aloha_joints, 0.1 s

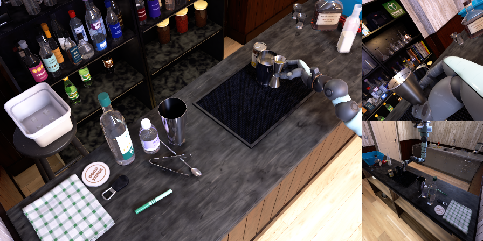R joints -8 -5 124 23 -44 66, 532 15 148, 81 47 -35, 50 -87 0, 22, tips 14 26 124, 22 63 126, 5 62 125, -12 57 121, -30 57 109. Torso joints 512. Base. Camera 1 905 1088, 51 -38 -77, -67 -74 -8
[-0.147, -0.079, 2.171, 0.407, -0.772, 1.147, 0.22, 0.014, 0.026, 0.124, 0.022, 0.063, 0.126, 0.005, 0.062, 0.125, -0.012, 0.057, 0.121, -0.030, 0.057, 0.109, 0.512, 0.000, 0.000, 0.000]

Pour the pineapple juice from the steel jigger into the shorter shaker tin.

[-0.096, -0.062, 2.180, 0.466, -0.788, 1.108, 0.07, 0.017, 0.044, 0.119, 0.021, 0.052, 0.122, 0.005, 0.057, 0.123, -0.012, 0.055, 0.121, -0.030, 0.057, 0.109, 0.512, 0.000, 0.000, 0.000]
